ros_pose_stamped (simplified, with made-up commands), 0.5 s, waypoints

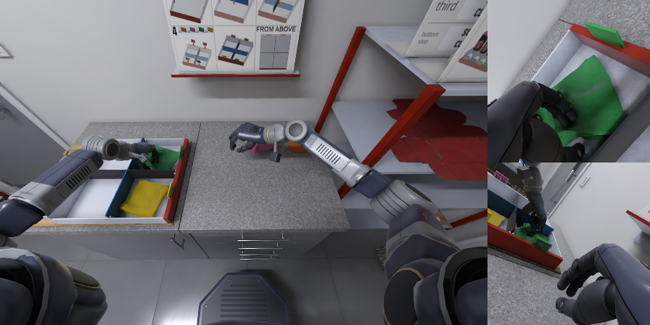R 562 27 137, 16 44 -88, 31 83 47, 7, tips 15 36 125, 23 58 126, 7 57 126, -10 40 66, -21 39 60. L 562 386 39, -2 9 -100, -97 25 4, 30, tips 15 -24 125, 24 -69 126, 6 -70 126, -10 -40 66, -21 -39 60. Base. Head 0 52. Camera 110 1 632, 61 0 -79, 0 -100 0
right_pose: {position: {x: 0.5620, y: 0.0271, z: 0.1371}, orientation: {x: 0.171, y: 0.955, z: 0.238, w: 0.043}}
right_gripper: {position: 0.0067}
right_thumb: {thumb_x: 0.0151, thumb_y: 0.0358, thumb_z: 0.1250}
right_index: {index_x: 0.0234, index_y: 0.0580, index_z: 0.1258}
right_middle: {middle_x: 0.0065, middle_y: 0.0571, middle_z: 0.1255}
right_ring: {ring_x: -0.0097, ring_y: 0.0402, ring_z: 0.0661}
right_little: {little_x: -0.0211, little_y: 0.0390, little_z: 0.0596}
left_pose: {position: {x: 0.5616, y: 0.3857, z: 0.0390}, orientation: {x: -0.612, y: 0.790, z: 0.041, w: 0.022}}
left_gripper: {position: 0.0300}
left_thumb: {thumb_x: 0.0152, thumb_y: -0.0243, thumb_z: 0.1245}
left_index: {index_x: 0.0236, index_y: -0.0692, index_z: 0.1258}
left_middle: {middle_x: 0.0063, middle_y: -0.0696, middle_z: 0.1257}
left_ring: {ring_x: -0.0096, ring_y: -0.0405, ring_z: 0.0662}
left_little: {little_x: -0.0215, little_y: -0.0391, little_z: 0.0598}
base: {forward: 0.0000, left: 0.0000, turn_left: 0.000}
head: {pan: 0.000, tilt: 0.908}

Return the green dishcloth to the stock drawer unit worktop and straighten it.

right_pose: {position: {x: 0.5615, y: 0.0273, z: 0.1365}, orientation: {x: 0.171, y: 0.955, z: 0.238, w: 0.043}}
right_gripper: {position: 0.0066}
right_thumb: {thumb_x: 0.0151, thumb_y: 0.0364, thumb_z: 0.1241}
right_index: {index_x: 0.0234, index_y: 0.0582, index_z: 0.1258}
right_middle: {middle_x: 0.0065, middle_y: 0.0570, middle_z: 0.1250}
right_ring: {ring_x: -0.0098, ring_y: 0.0395, ring_z: 0.0661}
right_little: {little_x: -0.0206, little_y: 0.0390, little_z: 0.0596}
left_pose: {position: {x: 0.5651, y: 0.3847, z: 0.0367}, orientation: {x: -0.613, y: 0.787, z: -0.019, w: 0.069}}
left_gripper: {position: 0.0184}
left_thumb: {thumb_x: 0.0152, thumb_y: -0.0301, thumb_z: 0.1243}
left_index: {index_x: 0.0236, index_y: -0.0638, index_z: 0.1256}
left_middle: {middle_x: 0.0063, middle_y: -0.0634, middle_z: 0.1255}
left_ring: {ring_x: -0.0097, ring_y: -0.0405, ring_z: 0.0662}
left_little: {little_x: -0.0213, little_y: -0.0391, little_z: 0.0599}
base: {forward: 0.0007, left: 0.0005, turn_left: 0.001}
